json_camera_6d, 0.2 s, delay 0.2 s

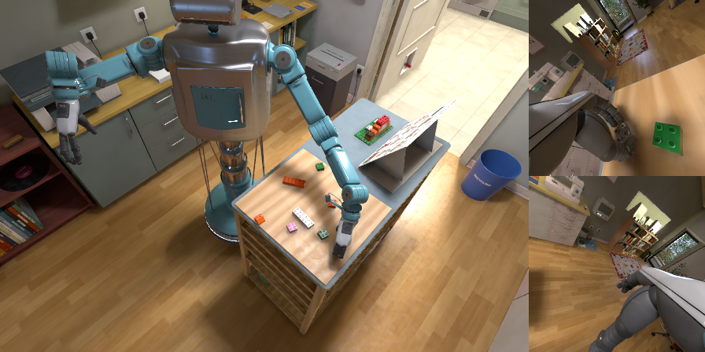R -523 -89 899, 1 60 80, -8 80 -60, 96, tips 15 -12 123, 21 106 124, 4 106 125. L 272 259 1137, 1 60 80, 21 -78 59, 41, tips 16 -18 125, 24 -74 125, 6 -75 125. Base. Camera 1099, -1 -61 -80
{"right": {"position": [-0.523, -0.089, 0.899], "rotation": [0.997, 0.057, -0.056, -0.079, 0.795, -0.601], "gripper": 0.096, "thumb": [0.015, -0.012, 0.123], "index": [0.021, 0.106, 0.124], "middle": [0.004, 0.106, 0.125]}, "left": {"position": [0.272, 0.259, 1.137], "rotation": [-0.978, -0.161, 0.132, 0.208, -0.781, 0.589], "gripper": 0.041, "thumb": [0.016, -0.018, 0.125], "index": [0.024, -0.074, 0.125], "middle": [0.006, -0.075, 0.125]}, "base": [0.000, 0.000, 0.000]}

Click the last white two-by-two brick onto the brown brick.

{"right": {"position": [-0.523, -0.089, 0.899], "rotation": [0.997, 0.057, -0.056, -0.079, 0.795, -0.601], "gripper": 0.096, "thumb": [0.015, -0.012, 0.123], "index": [0.021, 0.106, 0.124], "middle": [0.004, 0.106, 0.125]}, "left": {"position": [0.272, 0.267, 1.146], "rotation": [-0.978, -0.161, 0.132, 0.208, -0.781, 0.589], "gripper": 0.015, "thumb": [0.015, -0.026, 0.125], "index": [0.024, -0.066, 0.125], "middle": [0.006, -0.067, 0.125]}, "base": [0.000, 0.000, 0.000]}
